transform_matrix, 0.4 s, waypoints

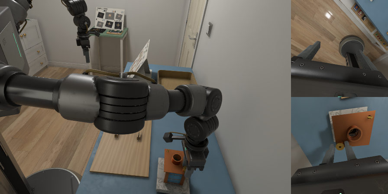R 620 -471 126, 0 0 -100, 40 92 0, 31. L 413 364 233, 0 0 -100, 0 -100 0, 110. Base. Camera 307 -737 667, 36 74 -56, 92 -40 7
right matrix: -0.917 0.398 0.004 0.620 0.398 0.917 -0.001 -0.471 -0.004 0.001 -1.000 0.126; gripper: 0.031
left matrix: 1.000 -0.001 0.000 0.413 -0.001 -1.000 0.000 0.364 0.000 0.000 -1.000 0.233; gripper: 0.110
base: 0.000 0.000 0.000

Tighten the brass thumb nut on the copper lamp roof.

right matrix: -0.900 -0.435 0.002 0.621 -0.435 0.900 0.003 -0.471 -0.003 0.002 -1.000 0.126
left matrix: 1.000 0.000 0.000 0.413 0.000 -1.000 -0.001 0.365 0.000 0.001 -1.000 0.232
